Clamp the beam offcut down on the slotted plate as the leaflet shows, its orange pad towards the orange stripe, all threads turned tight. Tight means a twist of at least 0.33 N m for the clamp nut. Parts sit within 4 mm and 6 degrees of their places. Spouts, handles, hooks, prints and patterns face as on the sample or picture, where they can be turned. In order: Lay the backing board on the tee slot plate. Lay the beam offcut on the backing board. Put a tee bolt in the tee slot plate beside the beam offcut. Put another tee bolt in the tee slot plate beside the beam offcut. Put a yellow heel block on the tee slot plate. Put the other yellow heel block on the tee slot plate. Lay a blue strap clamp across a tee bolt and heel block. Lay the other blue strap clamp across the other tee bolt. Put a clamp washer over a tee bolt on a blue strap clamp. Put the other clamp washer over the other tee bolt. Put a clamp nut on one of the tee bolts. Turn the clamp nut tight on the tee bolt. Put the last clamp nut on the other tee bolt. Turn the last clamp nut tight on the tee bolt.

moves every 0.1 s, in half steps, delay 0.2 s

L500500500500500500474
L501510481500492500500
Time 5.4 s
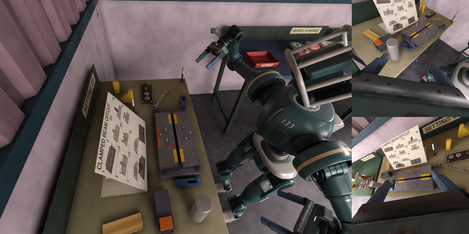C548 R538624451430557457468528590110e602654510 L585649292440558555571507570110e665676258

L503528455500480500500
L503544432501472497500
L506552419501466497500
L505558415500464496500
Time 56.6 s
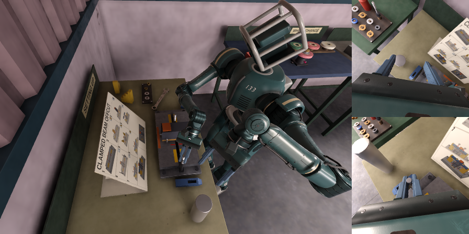C548 R517688346473569433407499537012e521673452 L535635310453581465440499580074e623625305

hold
hold
hold
R499500503
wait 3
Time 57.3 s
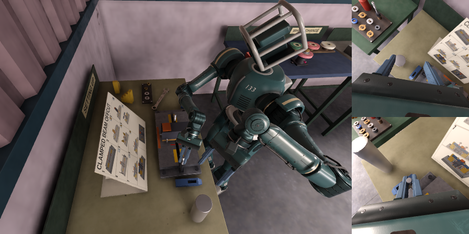C548 R517688346473569433407499536012e521674453 L535635311453581465440499580074e623625305

R501502502
R500504504
R499508507
R499510507
R499510507
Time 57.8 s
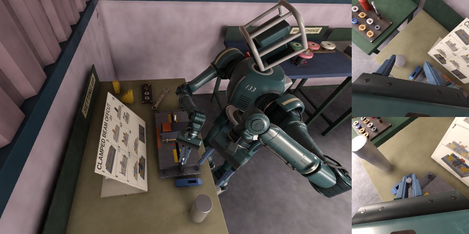C548 R517689346473569433407499536012e521675453 L535635310453581465440499580074e623625305

R500508504
R501508502
R500508500
R498508501
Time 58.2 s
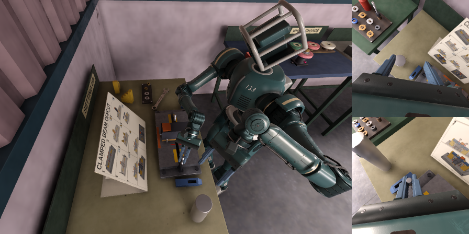C548 R517691348473569433407499536012e521676455 L535635311453581465440499580074e623625305

R500506500
R500504500
R500500500
hold
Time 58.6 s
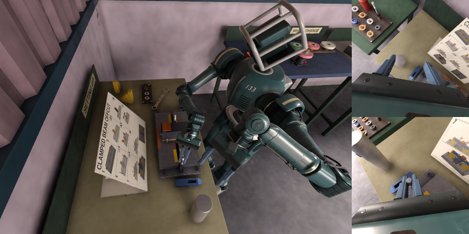C548 R517692348473569433407499536012e521677455 L535635311453581465440499580074e623625305

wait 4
R498500508502500499500
R497500515
R496500523
R497500524
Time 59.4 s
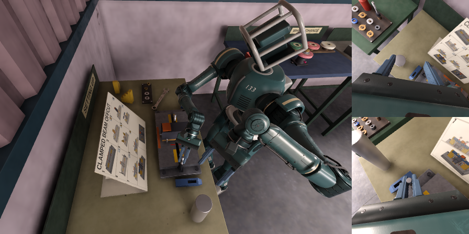C548 R517692349473570434407499536012e521677456 L535635310453581465440499580074e623625305

R496500525
R494500531502500499500
R494500547
R491500562
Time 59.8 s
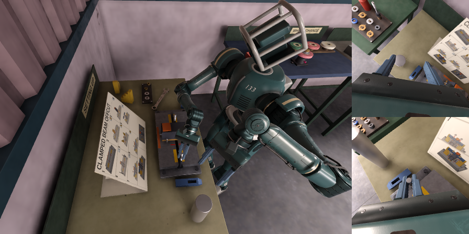C548 R516692353473570434407499537012e519677460 L535635311453581465440499580074e623625305

R490500572
R489500575
R489500575
R489500570
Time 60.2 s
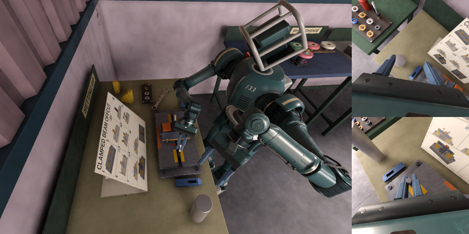C548 R514692366473570434407499537012e517679471 L535635311453581465440499580074e623625305

R490500560
R494500547
R497500527
hold
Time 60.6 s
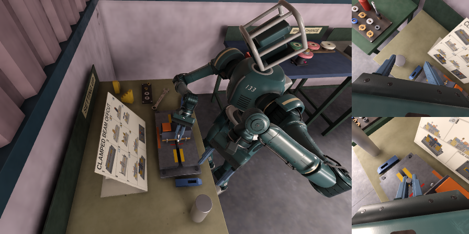C548 R512692382473570434407499537012e516680486 L535635311453581465440499580074e623625305

hold
hold
hold
hold
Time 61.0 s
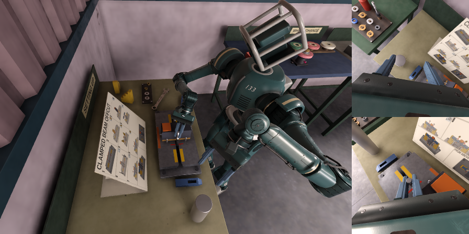C548 R512692384473570434407499537012e516680490 L535635311453581465440499580074e623625305

R502502499
hold
R502502499499500498500
hold
hold
R501502497499500498515
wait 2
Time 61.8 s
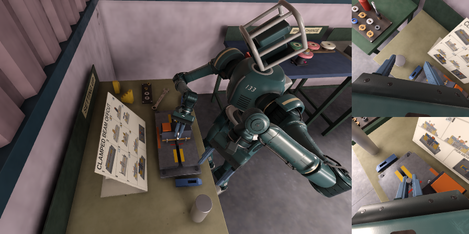C548 R512692384473570434407499537012e516680490 L535635311453581465440499580074e623625305

hold
hold
hold
hold
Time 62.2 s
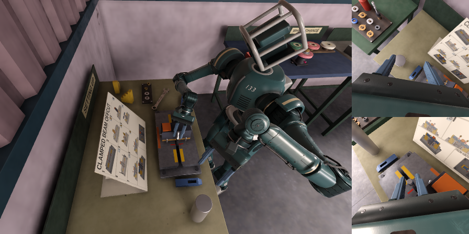C548 R512692384474570434407500537027e516680489 L535635311453581465440499580074e623625305

hold
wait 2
R503476510500500500526
R505452522
R496436539501506502500
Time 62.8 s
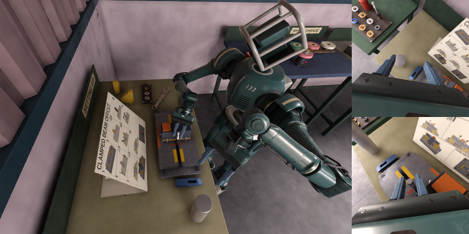C548 R512692384474570434407500537027e516680490 L535635311453581465440499580074e623625305

R480436555501514502500
R455458571500526500500
R432486583500534500500
R420504587500538500500
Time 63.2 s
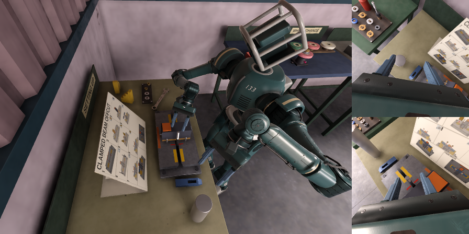C548 R510680391470570435409499541053e513675493 L535635310453581465440499580074e623625305

R419508586500538500500
R420508583500538500500
R421508585500538500500
R422508586500540500500
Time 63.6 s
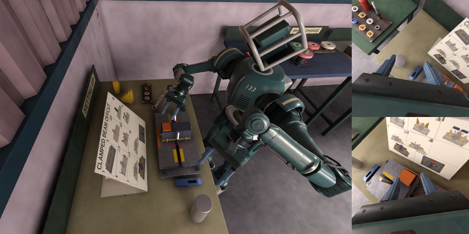C548 R495679410454570445423499564053e515673507 L535635311453581465440499580074e623625305

R422506586500540500500
R421508585500538500500
R422508586501538502500
R424508586501538502500
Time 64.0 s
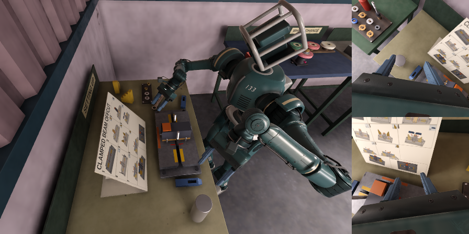C548 R480680426442570458441500581053e519671519 L535635311453581465440499580074e623625305

R425508587500540500500e509484525
R423506588500540500500
R423506588503538501500
R426508589502538499500
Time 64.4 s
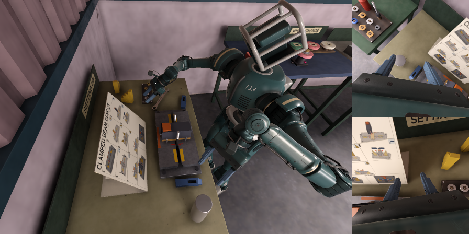C548 R461682447431570479470500595053e522669526 L535635311453581465440499580074e623625305

R428508588500538500500
R427514586503536501500
R430524580503534501500
R445536558500524500500
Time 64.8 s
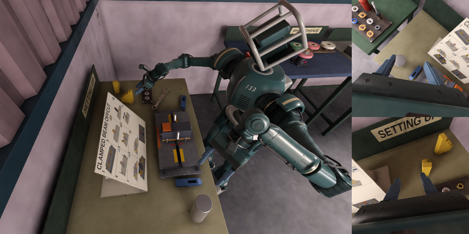C548 R447684464429570497495499600053e522667528 L535635311453581465440499580074e623624305

R463540532500512500500
R482526512
hold
hold
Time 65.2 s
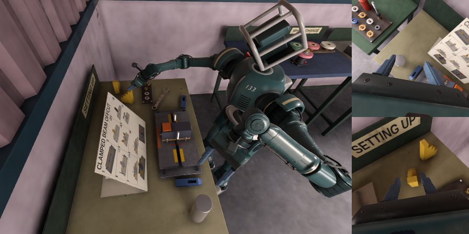C548 R433691479430570513516498599053e521668526 L535635311453581465440499580074e623624305

R502500499500502500500
hold
R499500498500500500500
R497504499
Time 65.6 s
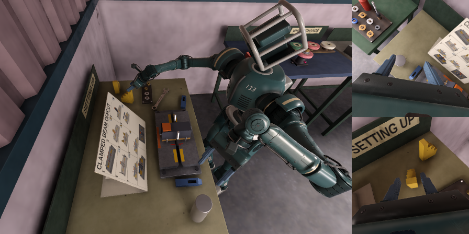C548 R432692480430570514517498598053e521668525 L535635311453581465440499580074e623624305

R487530501
R476556502499500503500
R474562503
R479554503
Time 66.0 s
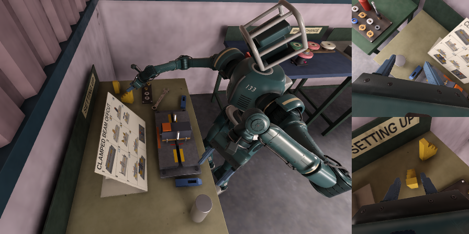C548 R431694480430570514517498598053e521669525 L535635311453581465440499580074e623624305

R483544502
R488536502
R492520502
R498508501498500501500
